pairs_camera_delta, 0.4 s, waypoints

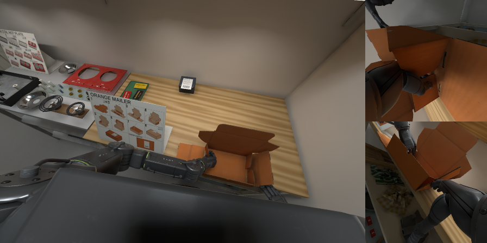R 380 361 572, -9 23 97, -26 -94 20, 81, tips 13 -28 92, 17 105 94, 4 107 94, -11 107 91, -24 100 76. L 142 192 681, 10 -33 94, -95 -31 -1, 0, tips 15 -34 103, 17 -44 106, 3 -40 103, -11 -35 101, -23 -40 92. Base. Head 8 58. Camera 1566, 0 -53 -85

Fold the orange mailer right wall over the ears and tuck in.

R: position x=+13 y=-58 z=-29 rotation rx=-17.2 ry=-5.4 rz=-26.8 thumb thumb_x=+0 thumb_y=+11 thumb_z=+7 index index_x=+1 index_y=-19 index_z=+11 middle middle_x=+0 middle_y=-20 middle_z=+11 ring ring_x=+0 ring_y=-20 ring_z=+11 little little_x=+1 little_y=-16 little_z=+12 | L: position x=-1 y=+3 z=+6 rotation rx=+0.2 ry=-0.1 rz=+0.0 grip=+1 thumb thumb_x=+5 thumb_y=-38 thumb_z=-28 index index_x=-3 index_y=+27 index_z=-16 middle middle_x=+1 middle_y=+7 middle_z=-5 ring ring_x=+2 ring_y=+3 ring_z=-2 little little_x=+0 little_y=+0 little_z=+0 | base forward=+0 left=+0 turn_left=+0.0
